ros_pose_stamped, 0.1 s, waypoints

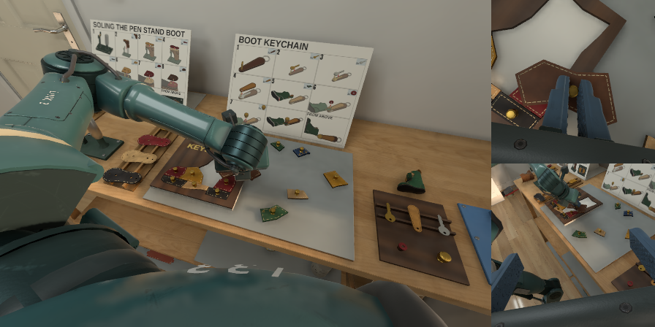R 300 -248 372, 20 91 -36, 98 -20 3, 110. L 410 258 86, 44 36 -82, 62 -78 -1, 10. Base. Head 32 47. Camera 97 42 504, 58 36 -73, 53 -85 0
right_pose: {position: {x: 0.3002, y: -0.2480, z: 0.3722}, orientation: {x: -0.635, y: -0.527, z: -0.446, w: 0.348}}
right_gripper: {position: 0.1100}
left_pose: {position: {x: 0.4105, y: 0.2584, z: 0.0863}, orientation: {x: -0.902, y: -0.313, z: -0.279, w: 0.102}}
left_gripper: {position: 0.0103}
base: {forward: 0.0000, left: 0.0000, turn_left: 0.000}
head: {pan: 0.561, tilt: 0.823}

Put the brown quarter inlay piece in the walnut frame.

right_pose: {position: {x: 0.3003, y: -0.2481, z: 0.3725}, orientation: {x: -0.634, y: -0.527, z: -0.446, w: 0.348}}
left_pose: {position: {x: 0.4058, y: 0.2939, z: 0.0843}, orientation: {x: -0.824, y: -0.482, z: -0.255, w: 0.153}}
left_gripper: {position: 0.0001}
base: {forward: 0.0002, left: -0.0002, turn_left: 0.000}
head: {pan: 0.552, tilt: 0.820}
